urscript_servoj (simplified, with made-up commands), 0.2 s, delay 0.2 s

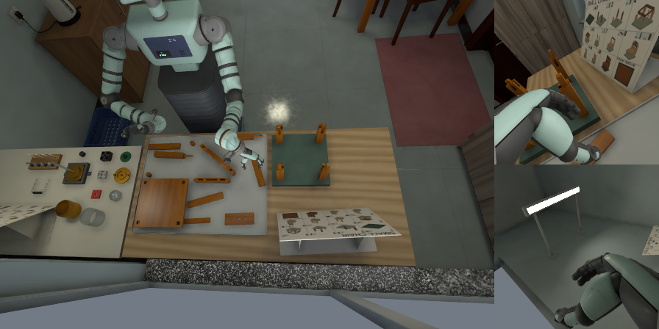R joints 42 34 -65 99 -50 -112 -125, 499 -125 1112, 66 41 64, 26 -91 31, 48, tips 12 9 105, 17 69 106, 3 70 106. L joints 47 17 6 74 24 -127 137, 605 376 956, 31 -5 -95, 7 -99 8, 54, tips 13 -6 105, 18 -73 106, 3 -73 105. Torso joints 294. Base. Camera 1013 494 2007, -37 -12 -92, -3 99 -12
right: servoj([0.7278, 0.5941, -1.1401, 1.7239, -0.8722, -1.9554, -2.1851])
right: rq_move(103)
right: set_thumb([0.012, 0.009, 0.105])
right: set_index([0.017, 0.069, 0.106])
right: set_middle([0.003, 0.070, 0.106])
left: servoj([0.8220, 0.2997, 0.1100, 1.2884, 0.4225, -2.2195, 2.3906])
left: rq_move(84)
left: set_thumb([0.013, -0.006, 0.105])
left: set_index([0.018, -0.073, 0.106])
left: set_middle([0.003, -0.073, 0.105])
set_torso([0.294])
set_base([0.000, 0.000, 0.0000])

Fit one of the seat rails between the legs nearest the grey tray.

right: set_thumb([0.013, 0.008, 0.105])
left: servoj([0.8302, 0.2467, 0.1399, 0.9953, 0.3611, -2.2986, 2.5162])
set_base([0.000, 0.000, -0.0001])
